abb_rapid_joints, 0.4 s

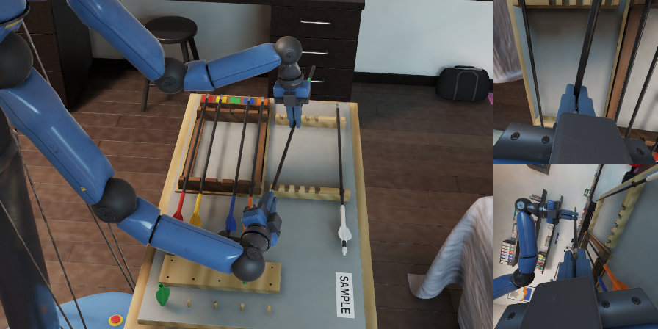R joints 6 25 48 91 -88 -46, 589 -46 174, 15 99 0, 48 -7 -88, 7. L joints 9 32 77 3 -100 -108, 642 299 174, 15 -2 -99, -98 15 -15, 8. Torso joints 793. Base. Camera 626 -1285 1229, -6 79 -61, 100 9 1
T_ROB_R: MoveAbsJ [6.1,24.9,47.8,90.9,-87.6,-46.2], vmax, fine, tool0;
T_ROB_R: g_MoveTo 7.4;
T_ROB_L: MoveAbsJ [9.5,31.9,76.6,2.7,-100.3,-107.5], vmax, fine, tool0;
T_ROB_L: g_MoveTo 8.0;
Set_torso [793.5];
Set_base [0.0,0.0,0.0];

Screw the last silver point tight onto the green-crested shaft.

T_ROB_R: MoveAbsJ [5.4,24.7,48.2,90.9,-86.8,-48.7], vmax, fine, tool0;
T_ROB_R: g_MoveTo 0.3;
T_ROB_L: g_MoveTo 0.0;
Set_base [-0.1,0.0,0.0];
